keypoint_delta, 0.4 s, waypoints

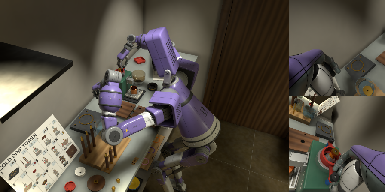R -157 1099 1710, 0 100 0, -76 0 -65, 26, tips 15 26 124, 24 68 125, 6 65 125, -10 41 61. L -232 929 1108, 0 100 0, 85 0 -52, 43, tips 15 -18 124, 24 -75 126, 6 -76 125, -10 -40 66. Base. Camera 1313, 0 64 77, 100 -1 0

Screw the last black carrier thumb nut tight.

R500502499495500510504500490t500501500i500504501m500500500r500499504 L500500500496500502504500498t500499500i500501500r500500500 B500500500
